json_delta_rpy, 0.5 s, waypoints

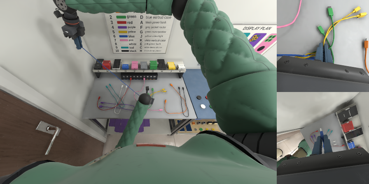R 744 244 1234, 8 21 -97, 93 -37 0, 8. L 555 -171 817, 48 -29 -83, -52 -85 -1, 3. Base. Head -9 54. Camera 134 -12 1549, 57 -9 -82, -16 -99 0

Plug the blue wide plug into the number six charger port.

{"right": {"position": {"x": 0.4, "y": -0.1, "z": 31.1}, "grip": 0.00}, "left": {"position": {"x": -0.1, "y": 0.3, "z": 0.0}, "rotation": {"roll": -0.1, "pitch": -0.1, "yaw": 0.0}, "grip": 0.00}}
